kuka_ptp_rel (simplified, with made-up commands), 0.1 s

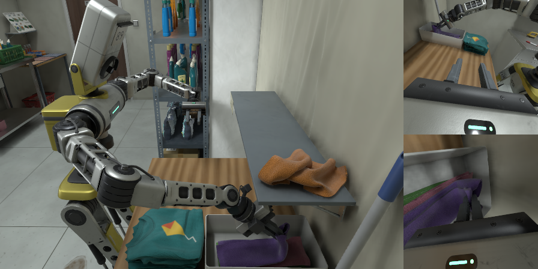R joints 87 50 -110 75 -129 28 -34, 666 -342 935, 76 0 -65, 65 1 76, 7. L joints 85 76 -96 108 -18 55 -92, 391 167 1073, 0 -96 -28, -100 0 0, 39. Torso joints 443. Base. Camera 462 -931 1559, -3 89 -45, 100 3 -1

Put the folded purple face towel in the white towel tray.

R: PTP_REL {A1 0.03, A2 -1.88, A3 -1.52, A4 -2.94, A5 2.60, A6 -1.39, A7 -1.45}
R: GRIP(4.7)
L: PTP_REL {A1 -0.08, A2 -0.01, A3 -0.02, A4 -0.06, A5 0.04, A6 0.02, A7 -0.12}
